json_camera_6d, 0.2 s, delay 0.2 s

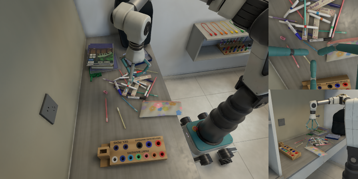R -7 -54 714, -7 59 81, 74 57 -35, 24, tips 0 -19 167, 16 9 167, -16 9 167. Base. Camera 697, -3 -61 -79
{"arm": {"position": [-0.007, -0.054, 0.714], "rotation": [0.668, -0.572, 0.477, 0.741, 0.571, -0.353], "gripper": 0.024, "thumb": [0.000, -0.019, 0.167], "index": [0.016, 0.009, 0.167], "middle": [-0.016, 0.009, 0.167]}, "base": [0.000, 0.000, 0.000]}

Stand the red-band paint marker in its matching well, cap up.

{"arm": {"position": [-0.073, -0.048, 0.851], "rotation": [0.323, -0.751, 0.576, 0.934, 0.350, -0.068], "gripper": 0.025, "thumb": [0.000, -0.019, 0.168], "index": [0.016, 0.009, 0.167], "middle": [-0.016, 0.009, 0.167]}, "base": [0.000, 0.000, 0.000]}
